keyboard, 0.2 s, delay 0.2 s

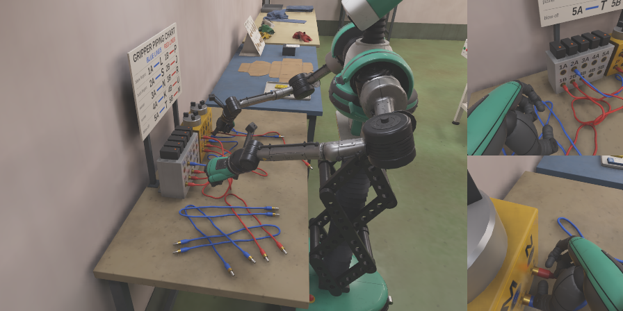R -90 779 1449, -51 86 -8, 22 22 95, 12, tips 17 28 106, 18 65 108, 7 43 69, -10 40 60, -22 40 54. L -35 638 902, 10 87 49, 98 1 -21, 13, tips 18 -27 106, 17 -67 108, 6 -43 74, -10 -40 66, -22 -39 59. Base. Camera 818, 0 53 85, 100 0 0

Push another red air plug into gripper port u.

R> d2 r3 q1 thumb 0 1 0 middle 0 0 1 ring 0 0 1 little 0 0 1
